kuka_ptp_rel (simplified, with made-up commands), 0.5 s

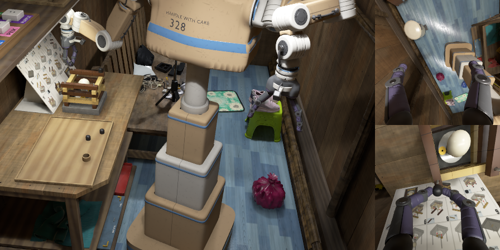R joints 1 23 108 82 -28 -106 -83, -29 -675 192, 0 0 -100, 100 8 0, 14, tips 0 -16 145, 0 15 145. L joints 129 45 -125 92 -84 26 -140, 400 393 468, 0 0 -100, 0 -100 0, 126, tips 0 75 146, 0 -74 147. Torso joints 733. Base. Camera 1413 493 1113, -77 -28 -57, -39 92 7

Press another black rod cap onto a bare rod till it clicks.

R: PTP_REL {A1 0.20, A2 -1.95, A3 0.57, A4 1.45, A5 -0.38, A6 0.57, A7 -0.32}
R: GRIP(0.0)
